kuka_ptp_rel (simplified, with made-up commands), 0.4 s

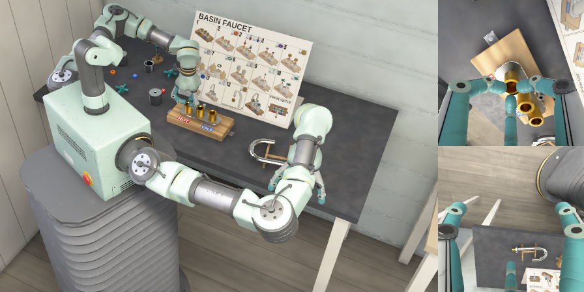R joints 129 77 -108 108 -126 135 71, 376 -455 1107, 0 0 -100, 0 100 0, 142, tips 0 -82 147, 71 41 147, -71 41 147. L joints 97 37 -108 103 -114 89 59, 494 181 919, 0 0 -100, 94 35 0, 17, tips 0 18 132, 14 -8 132, -14 -8 132. Torso joints 376. Base. Camera -464 -991 2205, 49 51 -71, 74 -67 3

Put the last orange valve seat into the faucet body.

L: GRIP(29.1)
L: SET_thumb({thumb_x 0.0, thumb_y 3.8, thumb_z 1.1})
L: SET_index({index_x 3.4, index_y -1.6, index_z 0.9})
L: SET_middle({middle_x -2.7, middle_y -1.7, middle_z 0.9})
